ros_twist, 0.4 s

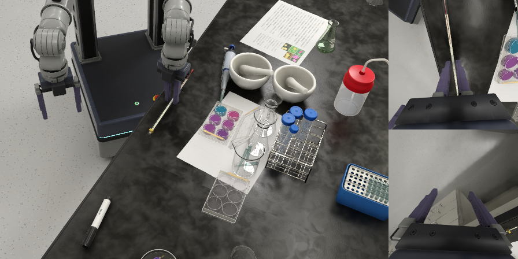R 680 -397 16, 0 0 -100, 0 100 0, 80. L 720 -93 16, -1 0 -100, 73 68 0, 13. Camera 1642 -462 1035, -59 29 -76, 36 93 8

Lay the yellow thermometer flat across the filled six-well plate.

right_twist: {linear: {x: -0.001, y: 0.000, z: 0.022}, angular: {x: 0.00, y: 0.00, z: 0.00}}
right_gripper: {position: 0.080}
left_twist: {linear: {x: 0.000, y: 0.000, z: 0.023}, angular: {x: 0.00, y: 0.00, z: 0.00}}
left_gripper: {position: 0.007}
